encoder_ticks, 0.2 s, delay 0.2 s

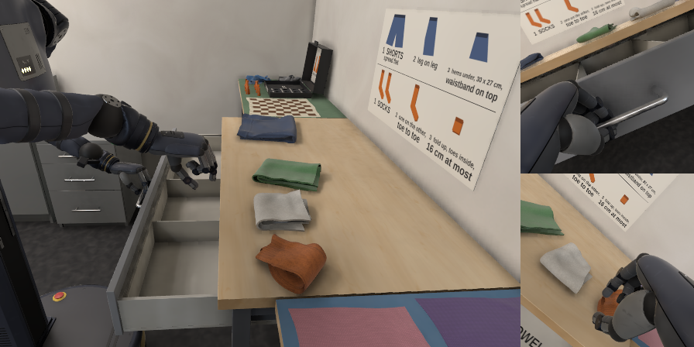R joints 81 71 -102 127 17 -46 78, 525 -240 295, 34 7 -94, 92 19 34, 12, tips 15 28 124, 15 66 126, 7 43 74, -10 40 66, -22 39 60. L joints -42 15 -12 110 -16 1 38, 305 140 42, 42 -35 -84, -89 1 -45, 0, tips 16 -47 122, 21 -55 125, 4 -47 123, -13 -49 122, -27 -53 109. Torso joints 758. Base. Camera 567 -874 624, 11 89 -45, 99 -10 4
2967,2860,886,3495,2237,1529,2932,12,15,28,124,15,66,126,7,43,74,-10,40,66,-22,39,60,1569,2217,1910,3299,1870,2057,2477,0,16,-47,122,21,-55,125,4,-47,123,-13,-49,122,-27,-53,109,758,0,0,2048

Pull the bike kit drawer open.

2966,2862,886,3497,2236,1530,2933,12,15,28,125,15,66,126,7,43,74,-10,41,66,-21,39,59,1548,2206,1916,3306,1865,2071,2470,0,18,-66,112,20,-39,118,4,-44,121,-13,-48,122,-25,-52,108,758,0,0,2048
